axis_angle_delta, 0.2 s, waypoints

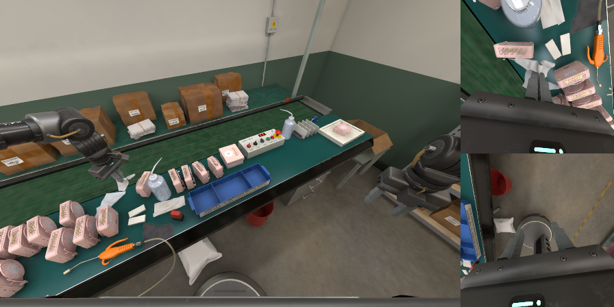R 336 -447 308, 0 0 -100, -60 -80 0, 56. L 512 468 189, 0 0 -100, -97 24 0, 2. Base. Head 0 46. Camera 131 -1 737, 70 0 -72, 0 -100 0

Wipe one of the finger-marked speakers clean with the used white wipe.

right position: 0.0 0.0 0.0
left position: -2.0 -5.4 -0.1; rotation: -0.05 0.00 -1.00 4.5; gripper: 0.0
